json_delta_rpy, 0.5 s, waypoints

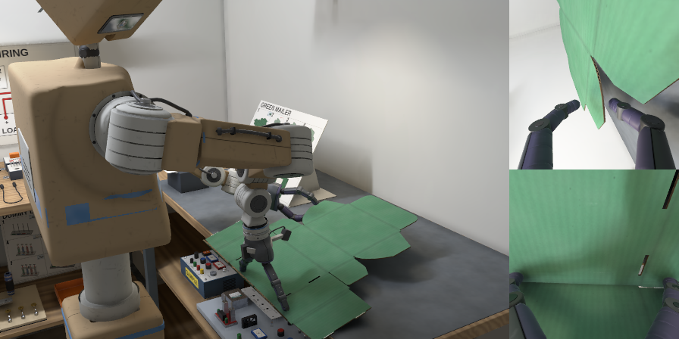R 342 -55 -10, 9 -1 -100, 2 -100 1, 126, tips 0 -102 126, 0 102 129. L 604 150 72, 66 -71 -24, 6 37 -93, 43, tips 0 30 146, 0 -29 147. Base. Camera -185 -1086 659, 42 85 -30, 89 -45 -2

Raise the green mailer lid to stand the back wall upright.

{"right": {"position": {"x": 2.8, "y": 0.3, "z": 7.3}, "rotation": {"roll": 0.0, "pitch": 0.1, "yaw": 0.0}, "thumb": {"thumb_x": 0.0, "thumb_y": 0.6, "thumb_z": 0.1}, "index": {"index_x": 0.0, "index_y": 0.1, "index_z": -0.4}}, "left": {"position": {"x": -4.5, "y": -47.4, "z": 12.8}, "rotation": {"roll": -3.7, "pitch": -3.2, "yaw": -1.4}, "grip": 0.35, "thumb": {"thumb_x": 0.0, "thumb_y": 0.2, "thumb_z": 0.0}, "index": {"index_x": 0.0, "index_y": -0.3, "index_z": 0.1}}, "base": {"forward": 0.1, "left": -0.7, "turn_left": 0.0}}
